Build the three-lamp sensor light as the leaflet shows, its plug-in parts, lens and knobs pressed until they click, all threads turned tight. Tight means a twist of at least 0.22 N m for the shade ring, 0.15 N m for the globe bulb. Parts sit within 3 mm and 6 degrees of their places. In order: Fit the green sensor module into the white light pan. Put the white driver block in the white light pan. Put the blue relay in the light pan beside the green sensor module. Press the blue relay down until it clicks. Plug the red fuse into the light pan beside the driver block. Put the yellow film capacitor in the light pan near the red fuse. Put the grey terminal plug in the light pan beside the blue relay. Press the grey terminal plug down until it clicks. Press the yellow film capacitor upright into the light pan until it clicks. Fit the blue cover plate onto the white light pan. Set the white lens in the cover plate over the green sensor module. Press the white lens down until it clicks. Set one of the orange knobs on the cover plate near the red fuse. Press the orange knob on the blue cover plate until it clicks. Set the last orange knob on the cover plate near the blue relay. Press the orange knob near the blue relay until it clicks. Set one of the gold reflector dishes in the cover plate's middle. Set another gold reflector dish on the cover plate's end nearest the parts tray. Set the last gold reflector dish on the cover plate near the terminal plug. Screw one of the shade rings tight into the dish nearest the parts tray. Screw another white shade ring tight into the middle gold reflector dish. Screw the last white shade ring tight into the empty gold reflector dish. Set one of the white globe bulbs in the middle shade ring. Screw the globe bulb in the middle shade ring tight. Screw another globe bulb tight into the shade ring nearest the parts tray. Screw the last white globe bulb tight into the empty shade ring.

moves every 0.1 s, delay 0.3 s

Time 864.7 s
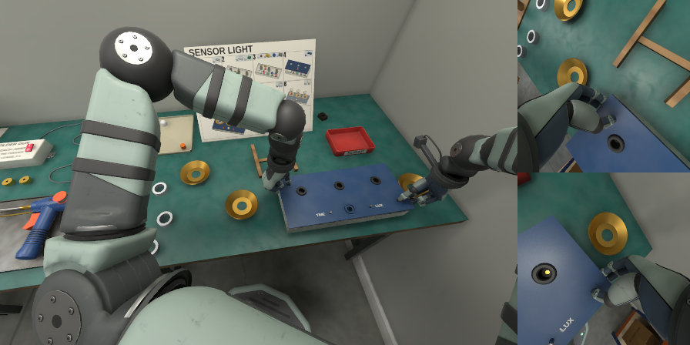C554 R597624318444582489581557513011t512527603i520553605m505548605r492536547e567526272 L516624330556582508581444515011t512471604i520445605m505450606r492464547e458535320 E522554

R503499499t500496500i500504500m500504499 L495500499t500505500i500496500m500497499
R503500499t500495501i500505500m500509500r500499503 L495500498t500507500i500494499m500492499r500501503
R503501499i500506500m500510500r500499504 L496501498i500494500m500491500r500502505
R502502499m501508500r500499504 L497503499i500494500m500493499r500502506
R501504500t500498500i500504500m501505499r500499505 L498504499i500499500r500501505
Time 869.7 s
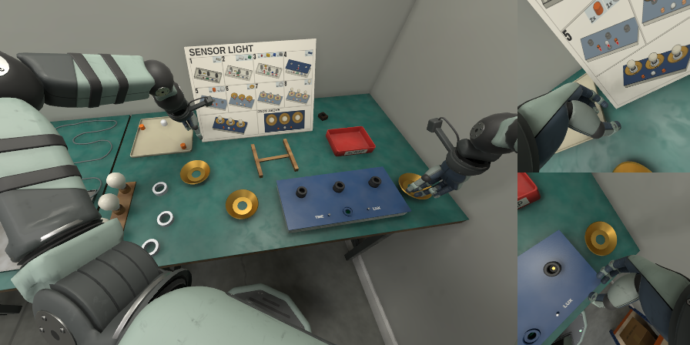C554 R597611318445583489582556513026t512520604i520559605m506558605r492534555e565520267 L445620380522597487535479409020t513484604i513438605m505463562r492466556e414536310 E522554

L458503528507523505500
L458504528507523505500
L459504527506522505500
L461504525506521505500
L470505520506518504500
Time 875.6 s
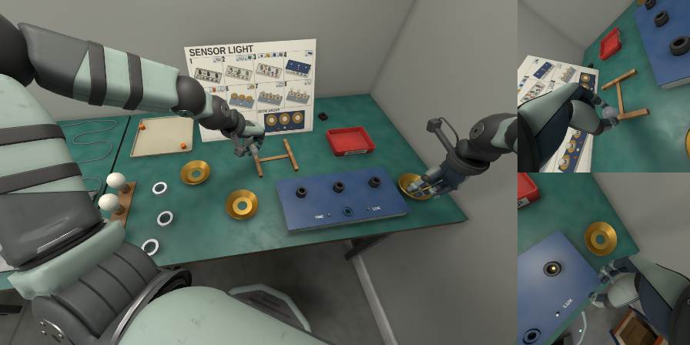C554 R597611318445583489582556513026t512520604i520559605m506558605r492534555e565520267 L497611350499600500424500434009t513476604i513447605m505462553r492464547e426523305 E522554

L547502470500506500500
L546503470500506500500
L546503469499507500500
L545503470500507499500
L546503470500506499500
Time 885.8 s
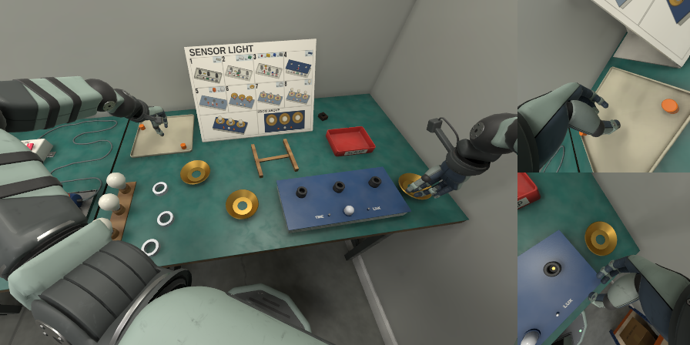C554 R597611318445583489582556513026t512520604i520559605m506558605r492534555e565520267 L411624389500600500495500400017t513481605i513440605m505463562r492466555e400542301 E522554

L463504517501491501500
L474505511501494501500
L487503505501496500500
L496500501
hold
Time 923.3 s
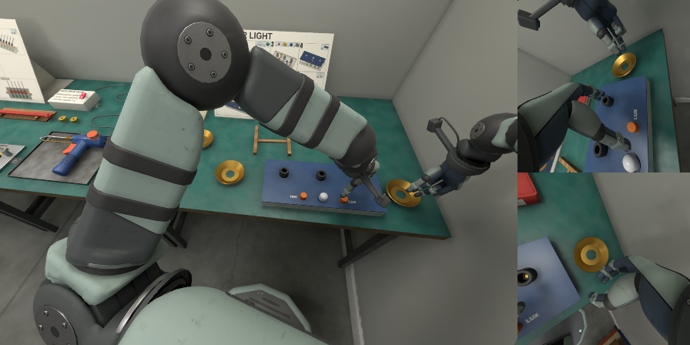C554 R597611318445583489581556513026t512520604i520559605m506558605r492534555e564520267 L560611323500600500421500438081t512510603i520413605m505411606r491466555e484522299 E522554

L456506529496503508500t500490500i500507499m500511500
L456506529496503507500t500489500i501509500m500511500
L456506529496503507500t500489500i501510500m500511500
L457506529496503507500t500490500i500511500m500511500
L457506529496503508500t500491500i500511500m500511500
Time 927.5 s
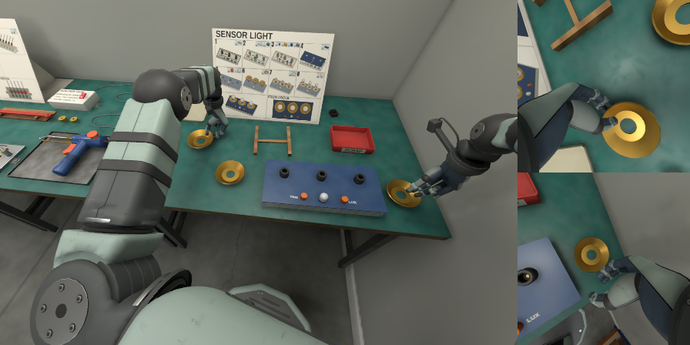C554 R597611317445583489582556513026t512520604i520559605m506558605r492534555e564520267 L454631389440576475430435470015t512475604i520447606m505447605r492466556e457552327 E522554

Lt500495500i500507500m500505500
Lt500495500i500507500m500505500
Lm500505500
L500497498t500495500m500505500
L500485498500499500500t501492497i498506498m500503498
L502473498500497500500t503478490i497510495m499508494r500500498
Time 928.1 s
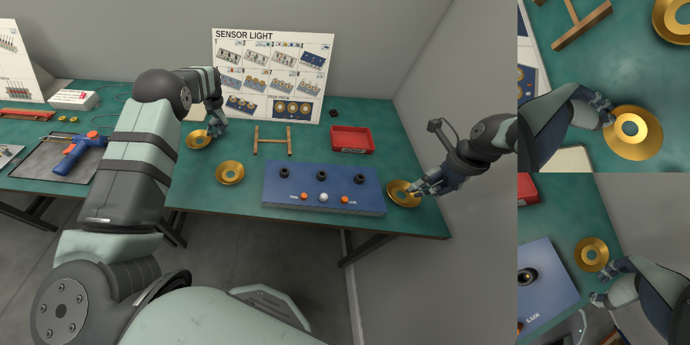C554 R597611317445583489582556513026t512520604i520559605m506558605r492534555e564520267 L454631389441576475430436470002t512469605i520454606m505454605r492466556e457552327 E522554

L515471493499489501500t505467481i495516492m499513490
L530477486498480501500t506466479i495517491m499515490r500500497
L541485482497477501500m499515491
L545491480497477501500r500500498
L546494479497477501500i495518491r500500498
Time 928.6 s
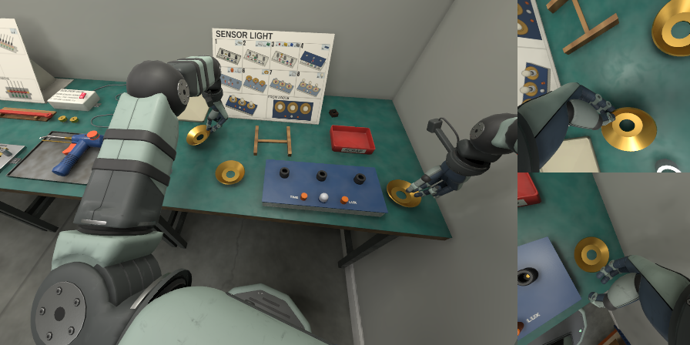C554 R597611317445583489582556513026t512520604i520559605m506558605r492534555e565520267 L455624388442576473431435468000t512467604i520458605m505456605r492466555e458547326 E522554

L546494478497477501500r500500498e520502496
L545493478498477501500e521504496
L545493478498477501500t506468481r500500498
L545494478497478500500
L545494478497478500500
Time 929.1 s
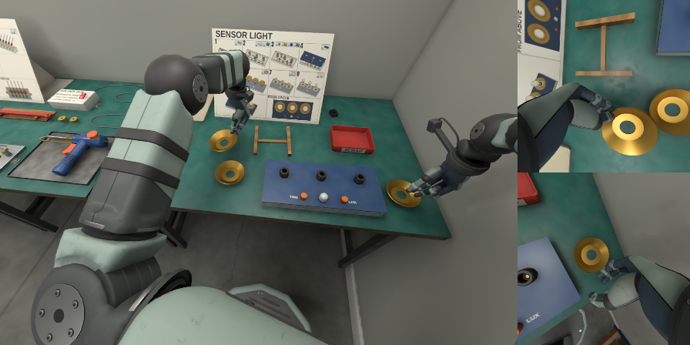C554 R597611317445583489582556513026t512520604i520559605m506558605r492534555e564520267 L480618378459573446453432444000t512466604i520457606m506456604r492466551e467544323 E522554

L544494479498478501500r500499498
L544494478498477501500
L544494478497477501500
L543494478497478501500
L544494477497478501500r500499499
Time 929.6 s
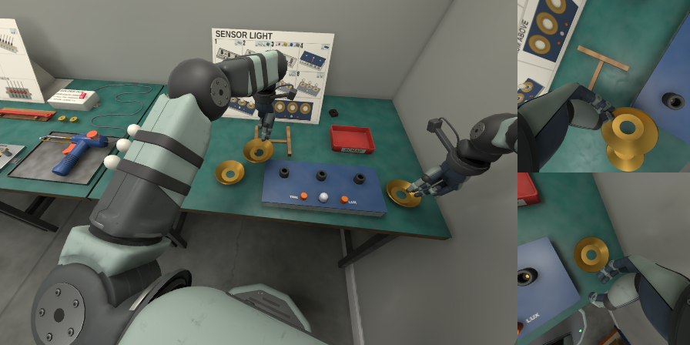C554 R597611317445583489582556513026t512520604i520559605m506558605r492534555e564520267 L502615367481570431477429434000t512466604i520458606m506456604r492466549e476545320 E522554

L543494477498477500500e523511491
L540497479498478500500e523514491
L534501481498480501500
L520509487498485501500
L508516493499490500500
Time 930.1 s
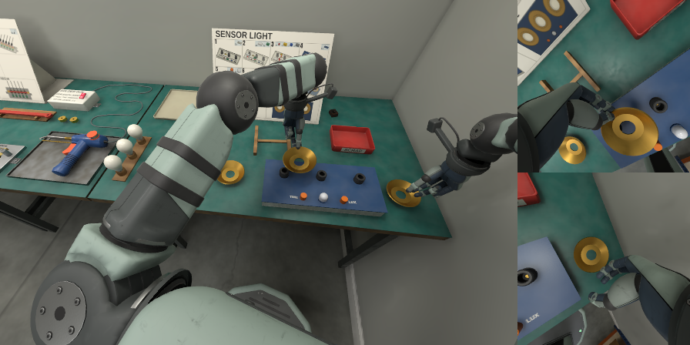C554 R597611317445583489581556513026t512520604i520559605m506558605r492534555e564520267 L529611355512567427509426434000t512466604i520458606m506456604r492464547e487547316 E522554

L500512498499495499500
hold
L497500499500500500500
hold
hold
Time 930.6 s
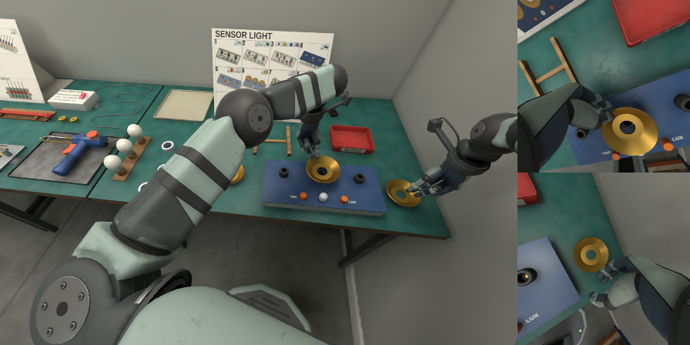C554 R597611317445583489581556513026t512520604i520559605m506558605r492534555e564520267 L540616350529565430525424440000t512466604i520458606m506456604r492464547e492553315 E522554

hold
hold
hold
L497500498
hold
hold
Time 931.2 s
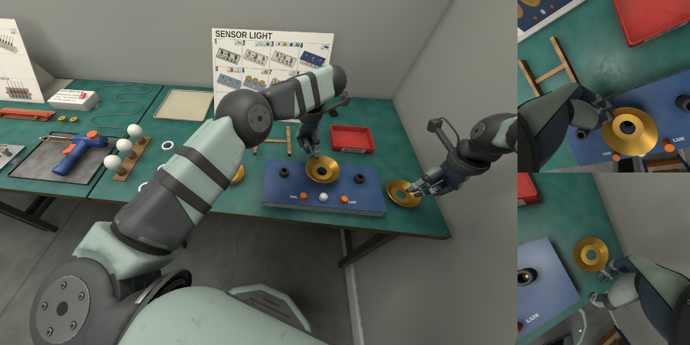C554 R597611317445583489581556513026t512520604i520559605m506558605r492534555e564520267 L540616350529565430526424440000t512466604i520458606m506456604r492464547e492553315 E522554

Lt507468480i495518491
hold
L500502499499499501500
L503504500498499504500
L504504499498500505500e519517490
L503502498e511512494
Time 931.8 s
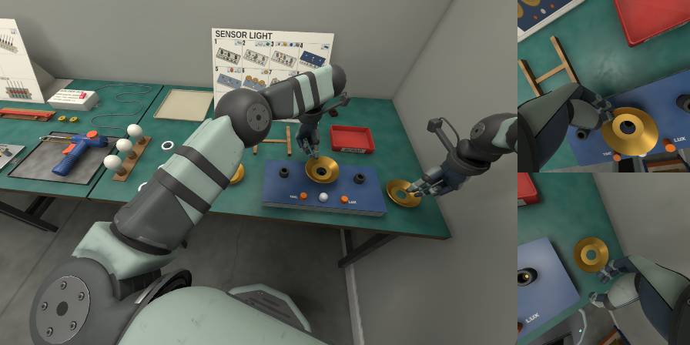C554 R597611317445583489581556513026t512520604i520559605m506558605r492534555e564520267 L540616351529565430526424440000t512466604i520458606m506456604r492464547e491553315 E522554

L500503498e504508498
L497505498
L497506498
L498506499
L499506498
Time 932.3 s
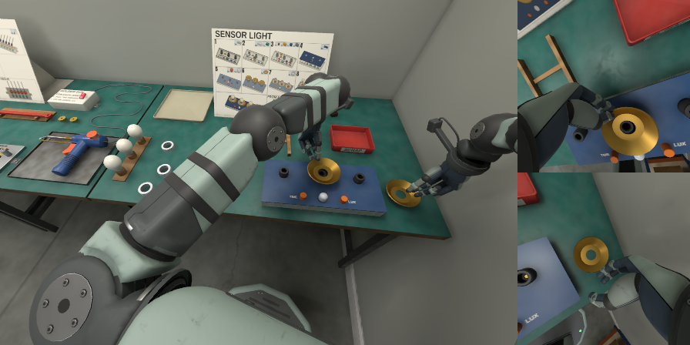C554 R597611317445583489581556513026t512520604i520559605m506558605r492534555e564520267 L541619351526565429530424442000t512466604i520458606m506456605r492464547e497558312 E522554

L499506497
L499505497502500501500
L500503496505500502500
L500500496507500503500t507470481m498517489e500493499
L499499496507501503500e499490497
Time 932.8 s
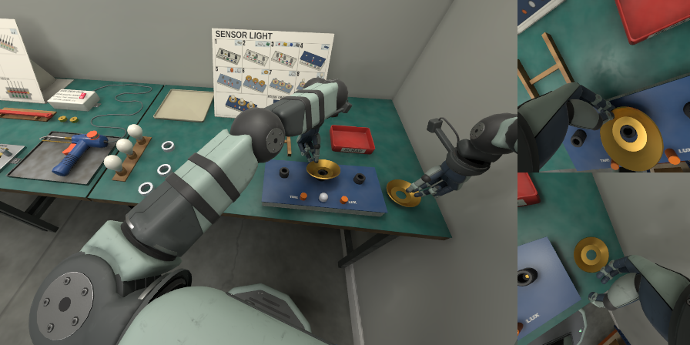C554 R597611317445583489581556513026t512520604i520559605m506558605r492534555e564520267 L541622351526565429530424442000t512464603i520457606m506455605r492464547e497560313 E522554

L499499496505501502500e499494499
L499499497502500501500e501499499
Le501500499
hold
hold
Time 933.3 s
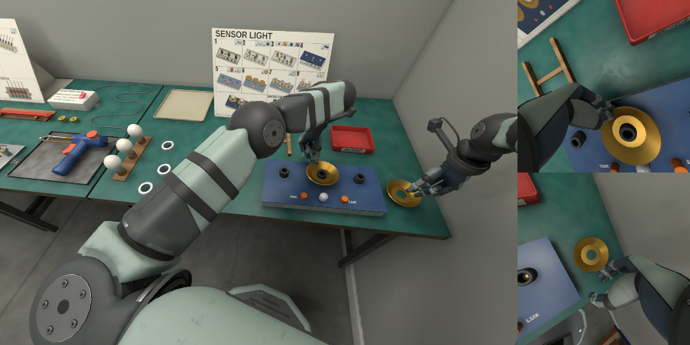C554 R597611317445583489581556513026t512520604i520559605m506558605r492534555e564520267 L541622351523573436532432434000t513464603i520457606m505455605r492464547e497556312 E522554

hold
L499493498497500498500
L498486499494500497500
L498482499494500496500
L498483499494500497500
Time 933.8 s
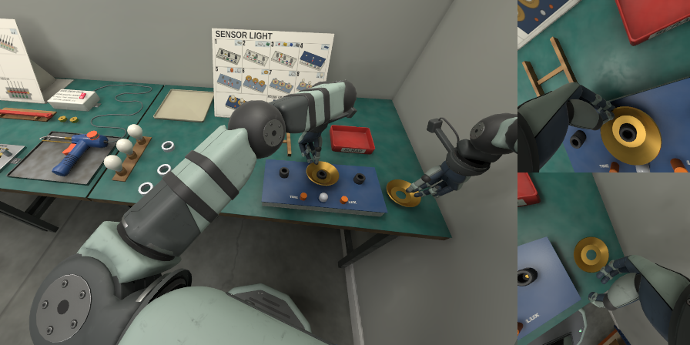C554 R597612317445583489581556513026t512520604i520559605m506558605r492534555e564520267 L541622350523573435533432435000t513465603i520457606m505455605r492464547e497556312 E522554

L497489500496500498500
hold
L498499499
hold
hold
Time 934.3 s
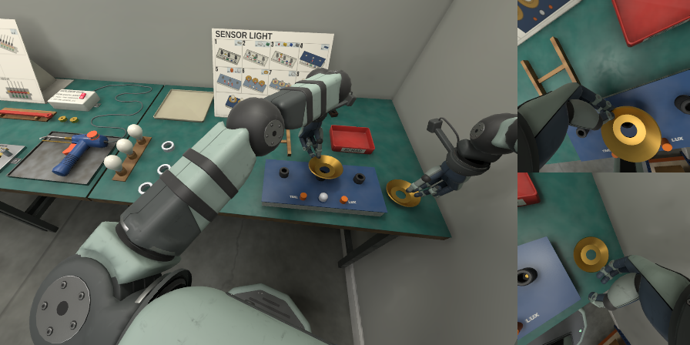C554 R597611317445583489581556513026t512520604i520559605m506558605r492534555e564520267 L541615351526565429529424442000t513465603i520457606m505456605r492464547e496555312 E522554

L498501498504500500500
L498502497508499501500e494489501
L498502497509499502500t506470482i494519490m499516490
L498501498508500501500
L498501498505501501500
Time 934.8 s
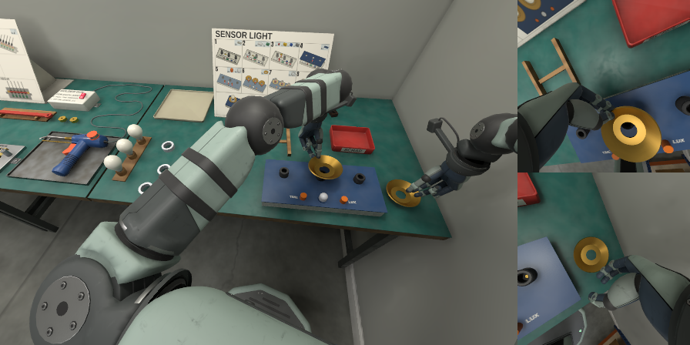C554 R597612317445583489581556513026t512520604i520559605m506558605r492534555e564520267 L541616351526568431530427439000t513465603i520457606m505456605r492464547e496554312 E522554

hold
hold
hold
L498501498
L497502498
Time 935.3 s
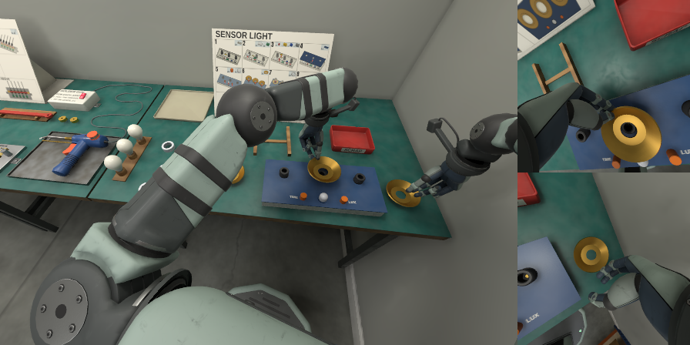C554 R597612317445583489581556513026t512520604i520559605m506558605r492534555e564520267 L541617351524575438531433432000t512465603i520457606m505456605r492464547e493550313 E522554

L497504498
L498504498
L499505498
L499505498
L498506498
L498506498
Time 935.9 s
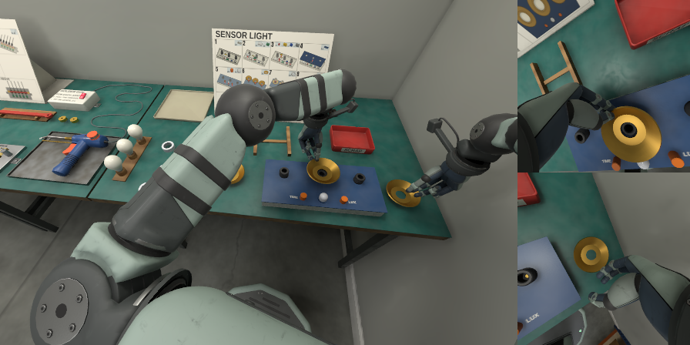C554 R597612317445583489581556513026t512520604i520559605m506558605r492534555e564520267 L541618350524574438531433432000t512465603i520457606m505456605r492464547e492550313 E522554

L498506499
L498505499
L499503498499499499500
L499502498
L498501498499500499500
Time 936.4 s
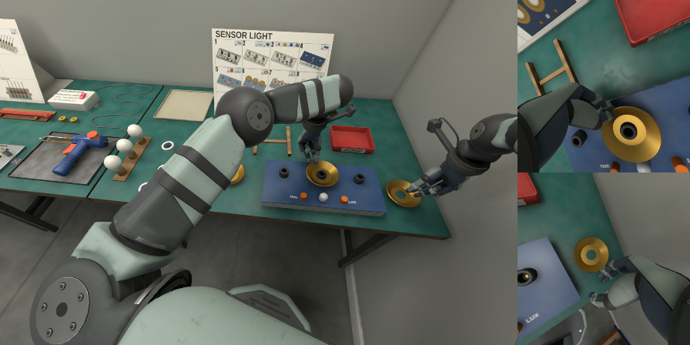C554 R597612317445583489581556513026t512520604i520559605m506558605r492534555e564520267 L541622350524574438531433432000t512465603i520457606m505456605r492464547e492552314 E522554

L498500498
hold
hold
Lt503484493i497510496m500509496
L498499499t500501500i500501500m500501500
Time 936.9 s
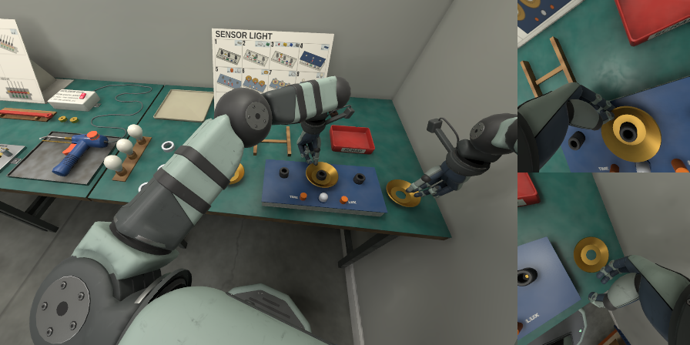C554 R597612317445583489581556513026t512520604i520559605m506558605r492534555e564520267 L541623350525573437530432433000t512465603i520457606m505456605r492464547e491552315 E522554

L498499500i500499500m500499500
hold
L498500500t500499500i499499500m500499500
L497499501t500499499i500497500m500499500
L496498502t501503499i501492499m500495500
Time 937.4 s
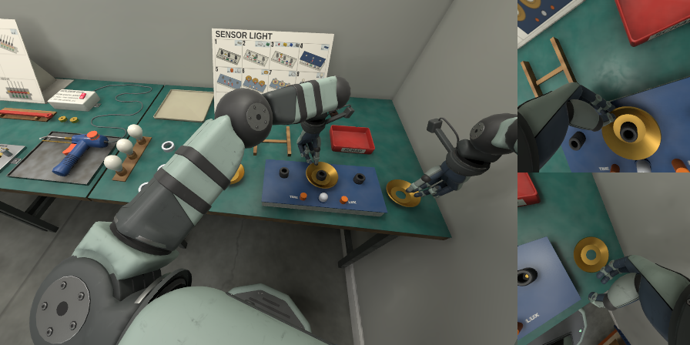C554 R597612317445583489581556513026t512520604i520559605m506558605r492534555e564520267 L541623351525573437530432433000t512468604i521456606m505455605r492464547e492553315 E522554

L496496503t501507499i501486498m500493500r500501504
L496494504t501507500i500487498
L495492504500501500500t500504501i500494500r500501504
L491486503500507500500i499500501r500501505
L485482502501514500500i500503501
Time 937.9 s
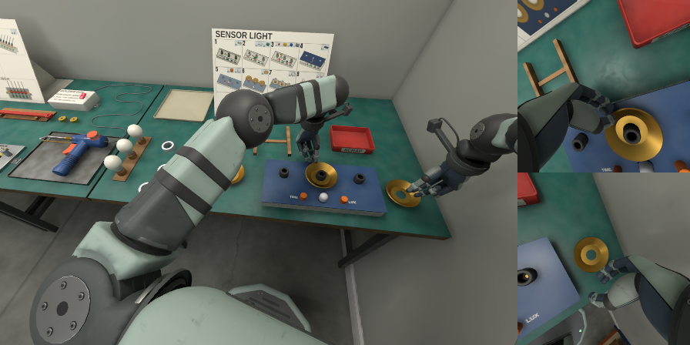C554 R597612317445583489581556513026t512520604i520559605m506558605r492534555e564520267 L540622352525573437531432433011t513472603i521449605m505449605r492465549e492553315 E522554

L469489503501520499500r500501504
L454500505501525499500i500501500r500500502
L446505506501528498500
L445507506502528499500
L445507505502528499500
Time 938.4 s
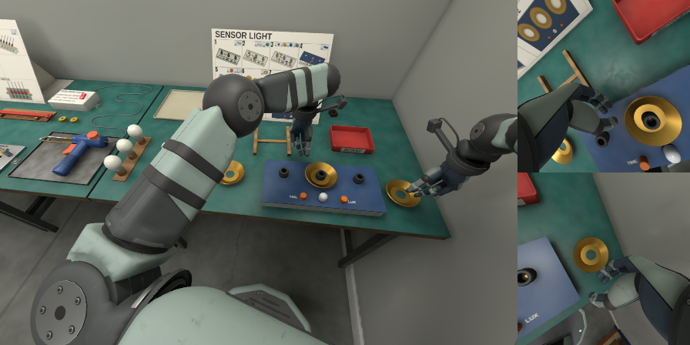C554 R597612317444582489581557513026t512520604i520559605m506558605r492534555e564520267 L530617355511574433515432428016t513475604i520446606m505447605r492466555e488547315 E522554

L447508505502528499500
L449510505501527499500
L451512504501525499500
L458511503502522499500
L468509502502517500500
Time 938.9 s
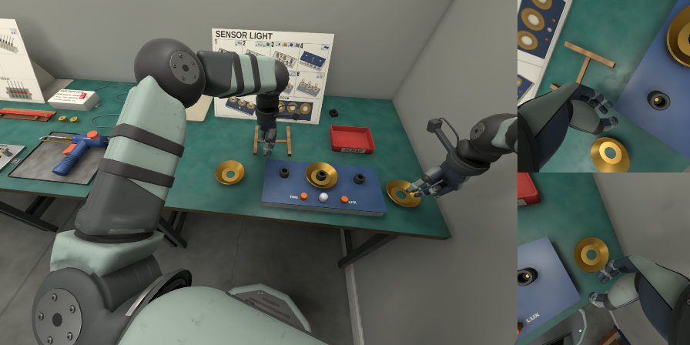C554 R597612317445583489581556513026t512520604i520559605m506558605r492534555e564520267 L501621358478576438475435429015t513475604i520447605m505447605r492466556e467538320 E522554

L483505501501510500500
hold
L500500499
hold
hold
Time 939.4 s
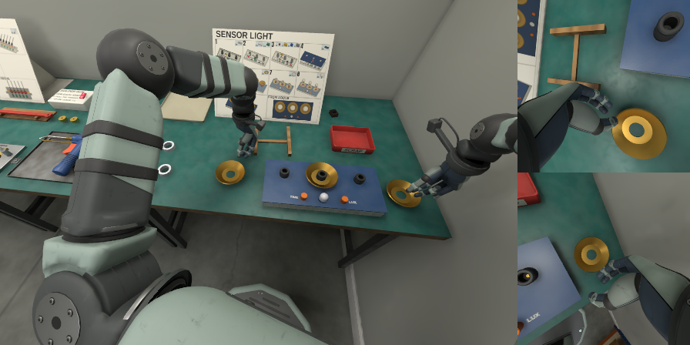C554 R597611317445583489582556513026t512520604i520559605m506558605r492534555e565520267 L484626360462577449453436439015t513475604i520447605m505447605r492466556e456535321 E522554

hold
L501499499
hold
L501498499
hold
L500499499
hold
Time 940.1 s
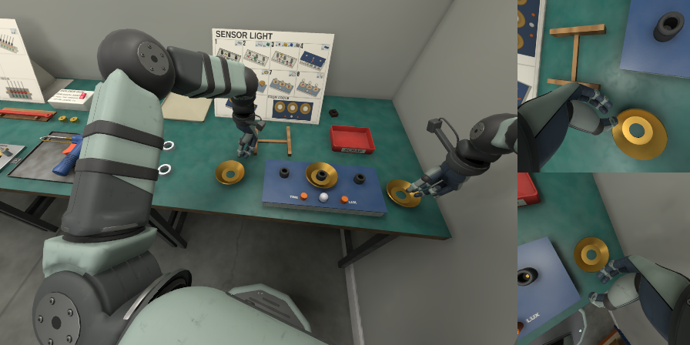C554 R597612317445583489582556513026t512520604i520559605m506558605r492534555e564520267 L485626360462577449454436439015t513475604i520447605m505447605r492466556e456536321 E522554

L498503497
L494509492500500501500
L490512489
L490511488
L493507491
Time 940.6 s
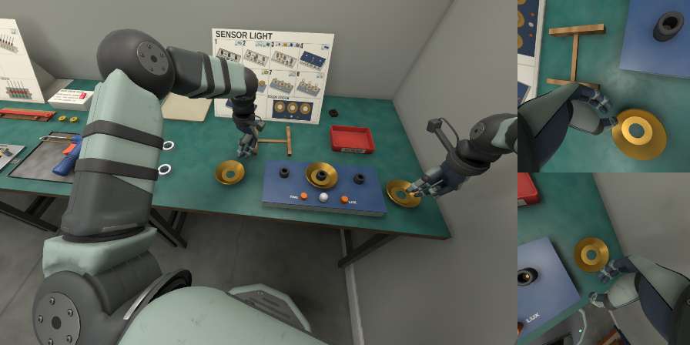C554 R597612317445583489581556513026t512520604i520559605m506558605r492534555e564520267 L484627360462577449454436439015t513475604i520447605m505447605r492466556e456536321 E522554

L497503495
hold
L500499499
hold
Lt500497500i500504500m500503500
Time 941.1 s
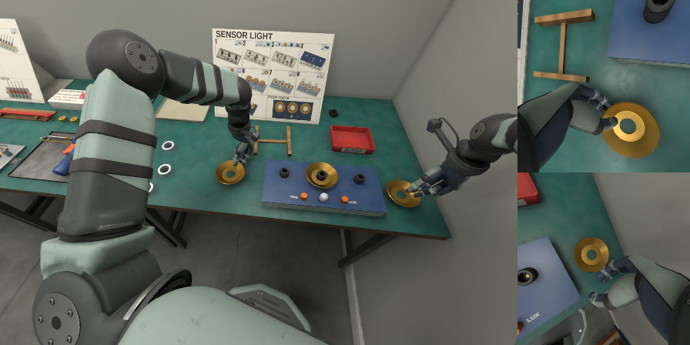C554 R597611317445583489582556513026t512520604i520559605m506558605r492534555e564520267 L481631356461576449454436439015t513475604i520447605m505447605r492466556e453536321 E522554

Lt500495500i500505500m500505500
Li500505500
Lt500496500i500506500m500505500
Lt500496500i500506500m500505500
Lt500496500i500506500m500505500
Lt500496500m500505499
Lt500499500m500501499
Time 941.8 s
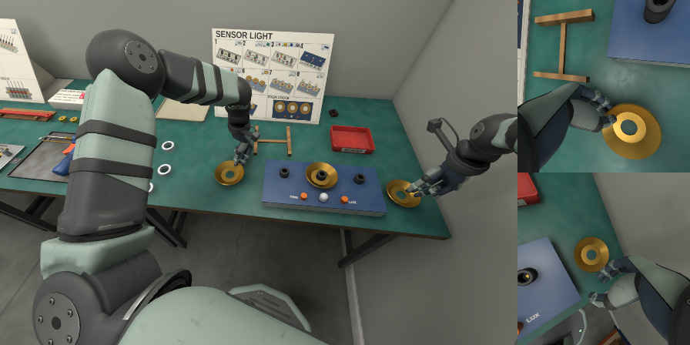C554 R597612317445583489582556513026t512520604i520559605m506558605r492534555e564520267 L481631356461576448454436439006t513470604i520452606m505452605r492466556e452536321 E522554

Lt501486494i497508496m500506496r500500499
Lt503474487i496514494m499512493r500500497
Lt505466479i495517490m499516490
Lt505468481i495517491
L500492499t505468481m498516490r500500498e499500500
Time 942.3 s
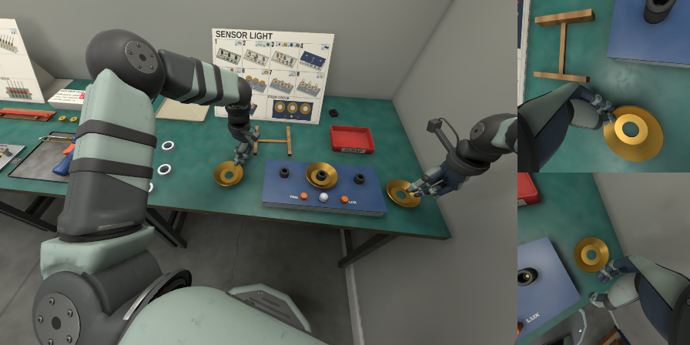C554 R597612317445583489582556513026t512520604i520559605m506558605r492534555e564520267 L481631356461576448454436439000t513468605i521456606m505456605r492466555e452536321 E522554

L500478499i494518491r500500498
L509470498499498500500i495518491r500500498
L525470496497495502500
L540475496495493503500r500500498
L549482496495492503500
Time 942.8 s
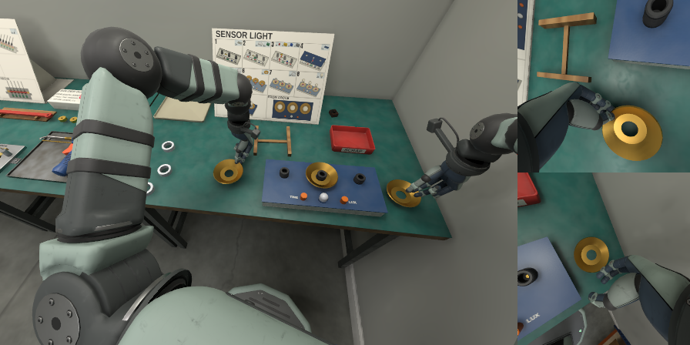C554 R597612317445583489582556513026t512520604i520559605m506558605r492534555e564520267 L481627356461577449454436439000t512465604i520457605m505457605r492466552e452534320 E522554

L550486495496492502500
L550487494496492502500r500499498
L547488494496492502500
L544490495496492502500
L535499496496494502500
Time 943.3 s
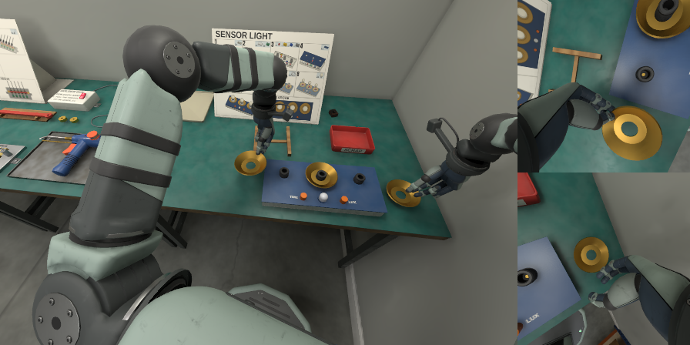C554 R597612317445583489581556513026t512520604i520559605m506558605r492534555e564520267 L501615354465571439464430438000t512466604i520458605m505457605r492466549e469534317 E522554

L519512497497496502500r500499499
L505515498499497501500
L499508499
hold
hold
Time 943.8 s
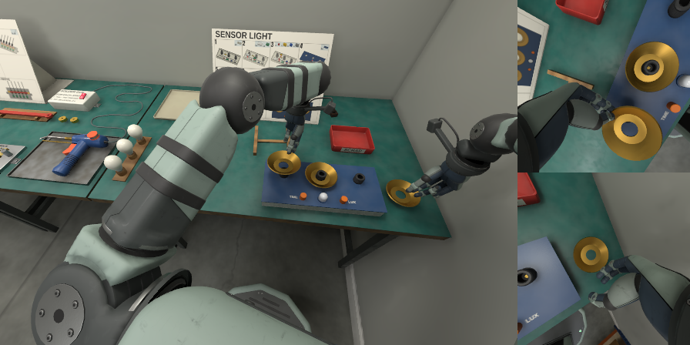C554 R597612317445583489581556513026t512520604i520559605m506558605r492534555e564520267 L521613352470566431474425439000t512466604i520458605m505457605r492465548e488545314 E522554

hold
L500503500505500499500
L500506501509500499500
L499505500507500500500
L499504499503500500500
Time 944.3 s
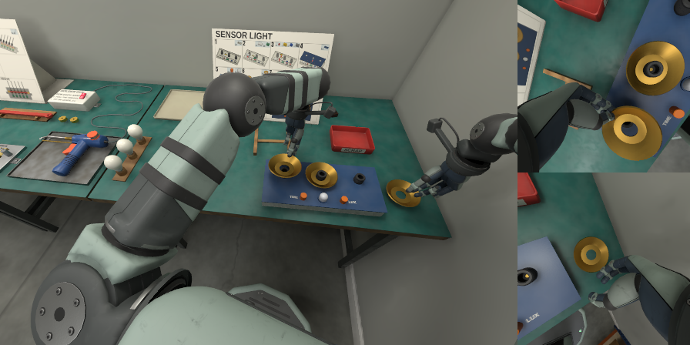C554 R597612317445583489581556513026t512520604i520559605m506558605r492534555e564520267 L522616352471566430476424439000t512466604i520458605m505457605r492464547e489546314 E522554

L499504498
L499506499
L499506499
L499506499
L498505498
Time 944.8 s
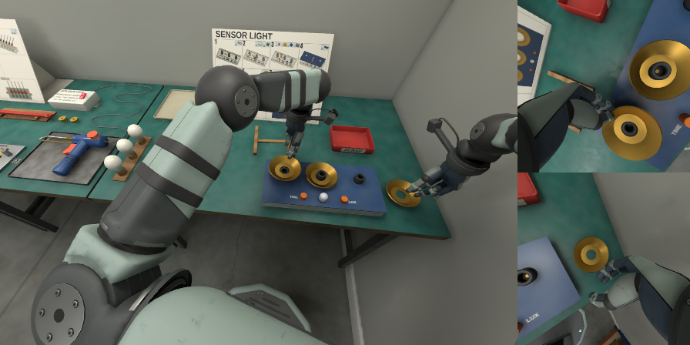C554 R597612317445583489581556513026t512520604i520559605m506558605r492534555e564520267 L522619353472572436475430433000t512466604i520458605m505457605r492464547e486544315 E522554

L498505498
L499503498501500499500
L499501498502500499500
hold
hold
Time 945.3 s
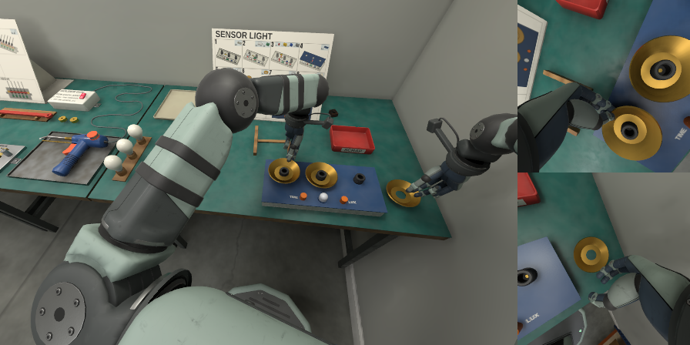C554 R597612317445583489581556513026t512520604i520559605m506558605r492534555e564520267 L522622353472572436475430433000t512466604i520458605m505457605r492464547e486546316 E522554

L499500498
hold
R499500502500496500500t501502500i500497500m500497500 L499500499t503483492i497509496m499508496
R499502506499488500500t501503500i500496500m500496500 Lt500501500i500501500m500501500
R498503510499479501500i500496500m500496500 L499500500i500499500m500499500
R498504513499473501500t500503500i500496500m500497500 L499500501
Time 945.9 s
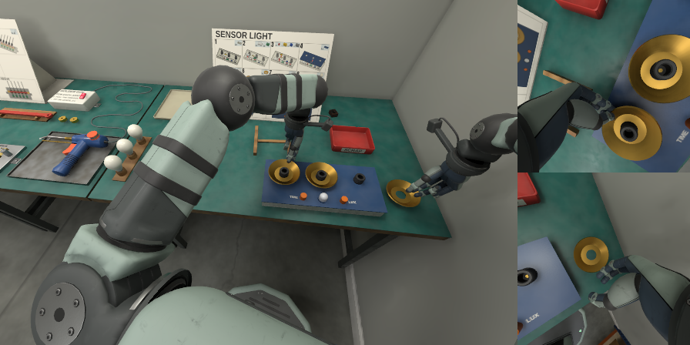C554 R597612317445583489581556513026t512520604i520559605m506558605r492534555e564520267 L522623353472573438475432431000t512466604i520458605m505457605r492464547e485545316 E522554

R498505514499470501500t500503500 Lt500499499i500499499m500499499
R498505515498470501500t500501500i500499500 L500498500t500500499i501496500m500499499
R497505515498470501500t500506499i499497499m500497499r500500499 L500498501t500503499i501492499m500495500
R497505514499470501500t500501500i500500501m500500501r500499500 L500497503t501507500i500486498m500492501r500501504
R497505514499470501500t500503500i500498500m500499500 L501495504i500488498
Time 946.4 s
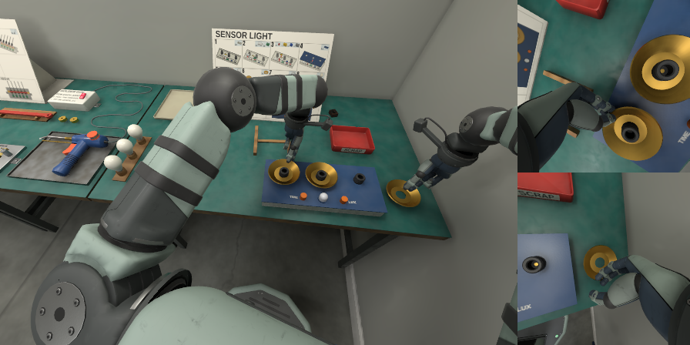C554 R597614322452582468570558542017t513524604i520553605m506554605r492534555e566526272 L522623353472573437475432432000t512469604i520457606m505455605r492464547e485545316 E522554

R497505514499470500500t501508498i500496499m499496499r500500498 L501494505t500503501i500494500r500501504
R497505513499470500500t500499501i500501500m500501500r500501500 L500491502i500500501r500501505
R496505513498470501500r500500501 L498485496
R496505513498470501500m500503501 L496479492t500499500r500501504
R496505512499470501500i500501500 L495476490r500500502e496488496
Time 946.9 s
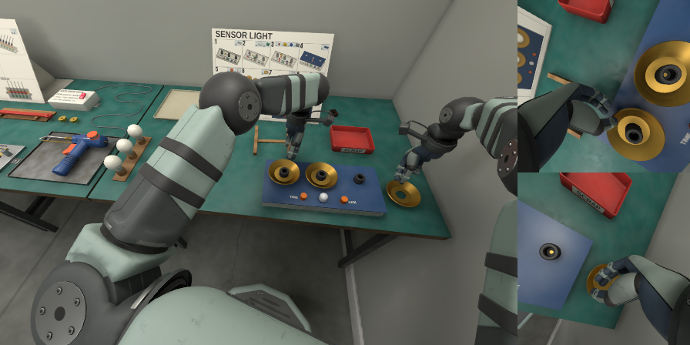C554 R597617330476580444537560571010t513528604i520551605m505552605r492533555e568536279 L523621355472573438475432431017t513475604i520445604m505448605r492465550e487547315 E522554

R496505512499470501500 L496481491
R497505512499470501500 L498490495
R497507510499470501500
R497508506499471501500
R497508502498474501500
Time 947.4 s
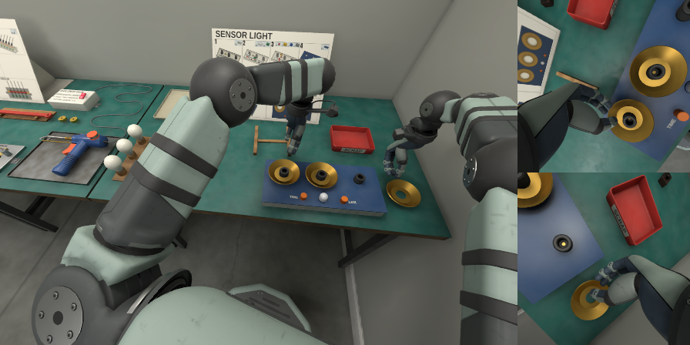C554 R597619337509578438493563578015t513526605i520553605m505553605r492533556e571547283 L522612353472573438475432431015t512474604i520447605m505447605r492466555e485540313 E522554

R497507500499478500500
R497506498499485500500e502515503
R497502498500493500500
hold
R499499498
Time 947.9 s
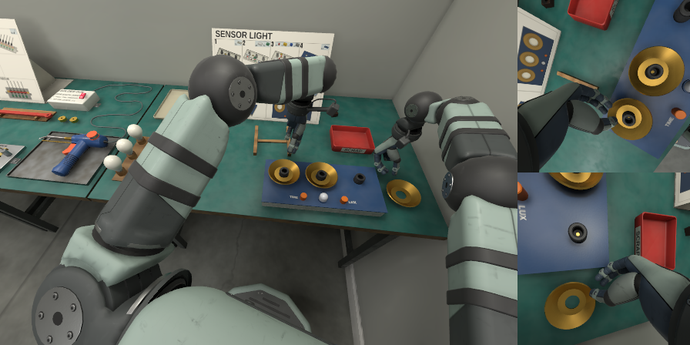C554 R597624341537577447456564563015t513526605i520553605m505553605r492533556e573558285 L522611352472573438475432431015t512474604i520447605m505447605r492466556e485540313 E522554

hold
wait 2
R499499496 L498500499
hold
R498499497
hold
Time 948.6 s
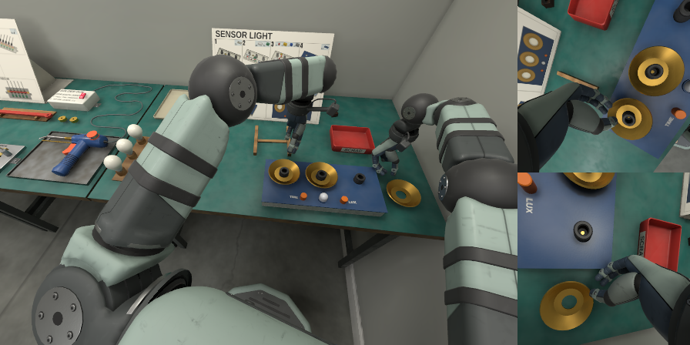C554 R597624341540577449453564560015t513526605i520553605m505553605r492533556e574559286 L522611352472573438475432431015t512474604i520447605m505447605r492466556e486540313 E522554

hold
R504508493
R509515489
R510516487
R508513487
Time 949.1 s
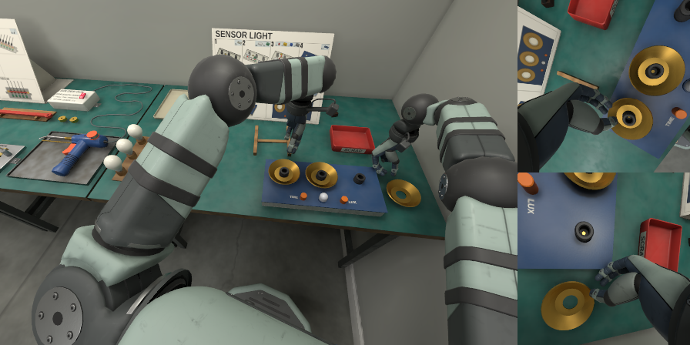C554 R597625341540577450453564560015t513526605i520553605m505553605r492533556e573558286 L522611353472573437475432431015t512474604i520447605m505447605r492466556e485540313 E522554

R504508491
hold
hold
R499498498500501500500t500503500i500499500m500498500
R499499498t500506500i500496500m500495500
